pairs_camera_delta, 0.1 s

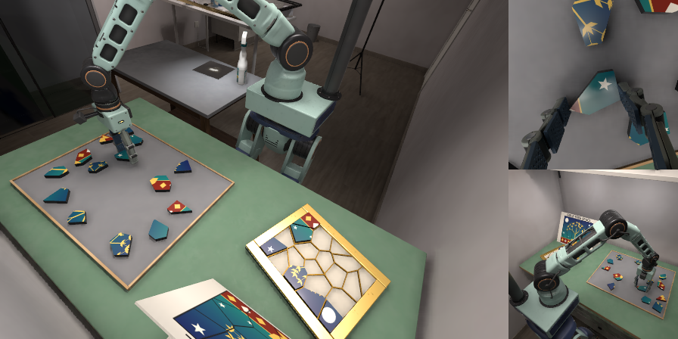R -442 -59 824, -10 69 71, -77 -51 39, 67. Base. Camera 628, 11 -70 -71

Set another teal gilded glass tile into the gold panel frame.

position x=+4 y=-9 z=-10 rotation rx=+0.0 ry=+0.0 rz=+0.0 grip=-5 | base forward=+0 left=+0 turn_left=+0.0
